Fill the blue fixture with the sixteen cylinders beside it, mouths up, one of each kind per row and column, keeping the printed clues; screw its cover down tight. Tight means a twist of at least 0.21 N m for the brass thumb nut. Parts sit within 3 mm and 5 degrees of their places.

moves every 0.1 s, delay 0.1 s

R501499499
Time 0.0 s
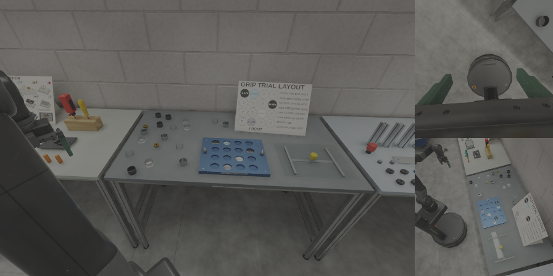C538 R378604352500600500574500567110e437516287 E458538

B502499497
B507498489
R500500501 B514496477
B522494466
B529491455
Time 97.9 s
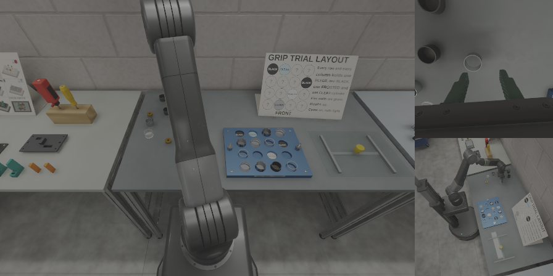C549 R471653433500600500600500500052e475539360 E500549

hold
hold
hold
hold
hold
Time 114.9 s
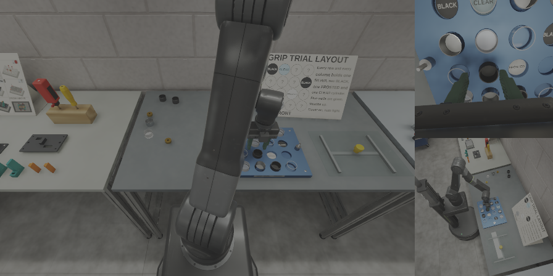C549 R545653374500600500600500499052e511518332 E500549

R461494538
R460498537
R460500537
R461500538
R461500538
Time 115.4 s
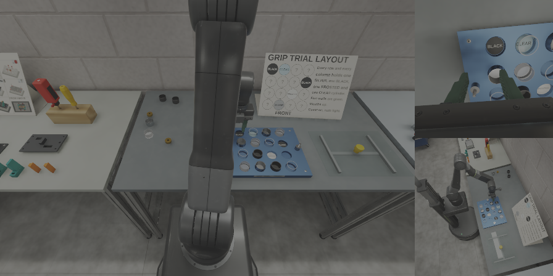C549 R524651394501600500600499499052e501522340 E500549

R461500538
R461500538
R461500537
R461500537
R461499537
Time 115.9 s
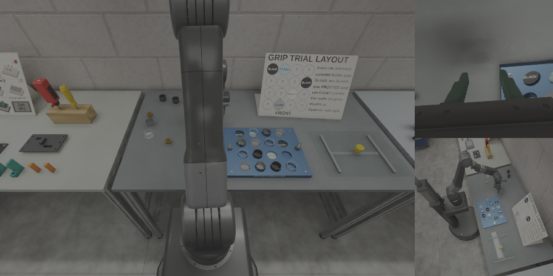C549 R503651415501600499600499500052e491529351 E500549

R461499537
R461499537
R461499538
R461500538
R462500537
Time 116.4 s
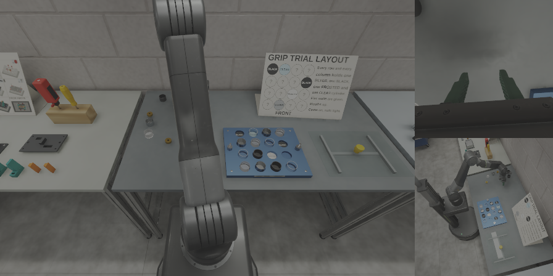C549 R480651439500600499600500499052e480540362 E500549

R462499537
R461500537
R461502537
R463504535
R472510528
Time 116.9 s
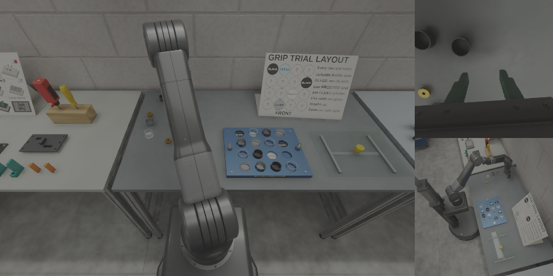C549 R461651457500600499600500500052e470558374 E500549

R482515518
R492510508
hold
hold
R501499499
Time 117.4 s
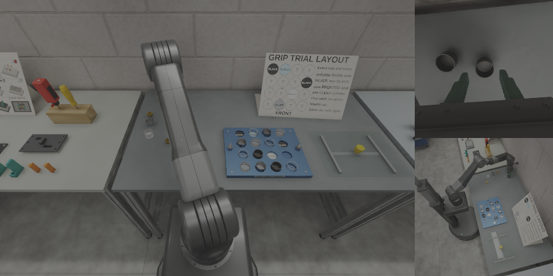C549 R454656464500600500600500500052e466566377 E500549

hold
hold
R502499499
hold
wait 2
R501509499
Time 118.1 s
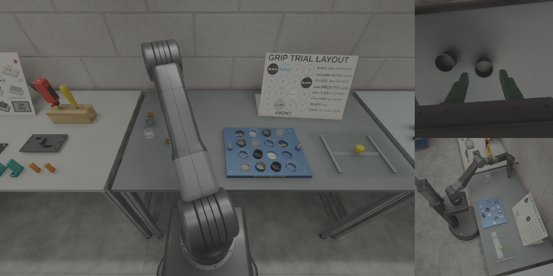C549 R454656464500600500600500500052e467566377 E500549

R502519499
R502523499
R501519499501500500500
R501511499
hold
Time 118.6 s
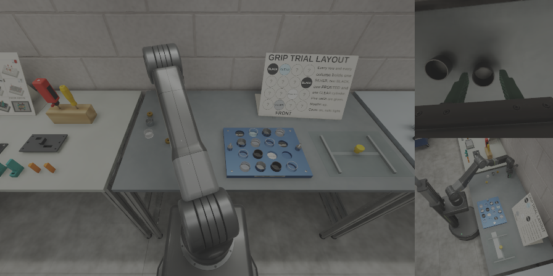C549 R454665464500600500600500500052e466569379 E500549

hold
hold
R501499499500500501482
hold
R501499499500500500500
hold
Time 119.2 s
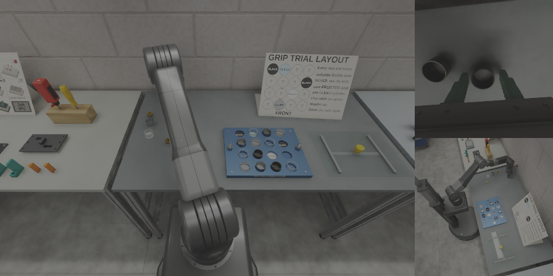C549 R455666464500600500600500500039e466569379 E500549

hold
hold
R502491497
R506476495
R517468489
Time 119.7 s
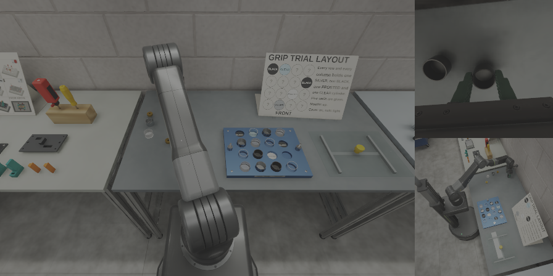C549 R456661463500600501600500500038e467566378 E500549

R532472480
R542481474
R546489471
R548496470
R548498469
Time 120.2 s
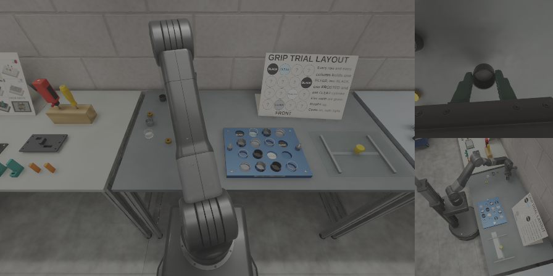C549 R477653450499600501600501500038e479548369 E500549

R548499469
R547499470
R547499470
R547499470
R548499470
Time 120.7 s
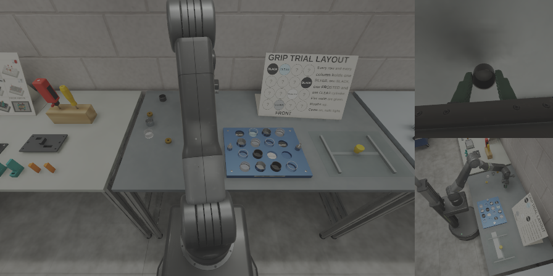C549 R505653432499600501600501500038e492537361 E500549

R547499470
R547499469
R547500469
R547499470
R547499470
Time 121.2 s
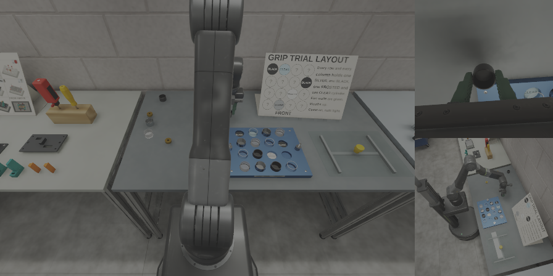C549 R528653418499600501600501500038e505531354 E500549

R547499470
R547500470
R547499470
R546499470
R546500470
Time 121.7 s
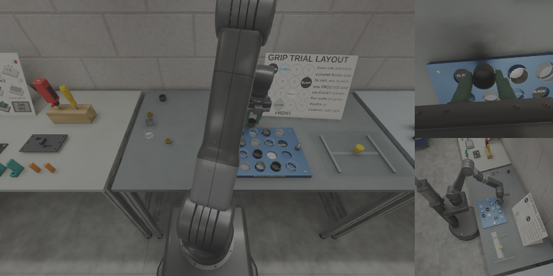C549 R553653402499600501600501500038e518528347 E500549

R547500470
R547501469
R546503469
R539509474
R528515482
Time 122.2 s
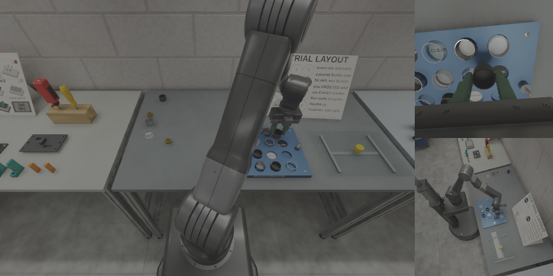C549 R578655386499600501600501500038e531529342 E500549

R515515490
R505507496
hold
R499499499
hold
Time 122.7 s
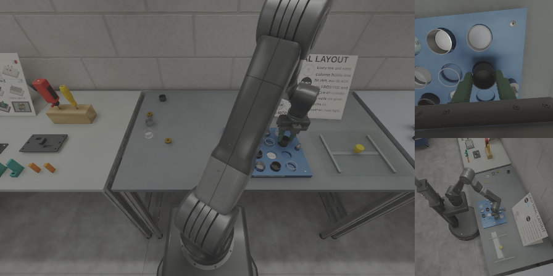C549 R582659384500600500600500500038e535532343 E500549

R499500499
R498502499
R498504499
R498505500
R499505499
